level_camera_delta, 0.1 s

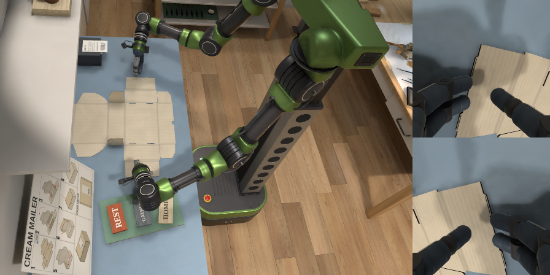R -127 1274 1136, -5 88 -47, 9 47 88, 20, tips 0 -19 146, 12 18 147, -12 19 147. L -65 1273 595, -15 88 44, -28 -47 84, 19, tips 0 18 145, 12 -18 147, -12 -18 147. Base. Camera 1313, 14 84 53, 99 -17 0

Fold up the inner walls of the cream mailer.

R500516494500500500501t500500500i500500500m500500500 L500516504500500499501t500500500i500500500m500500500 B500500500
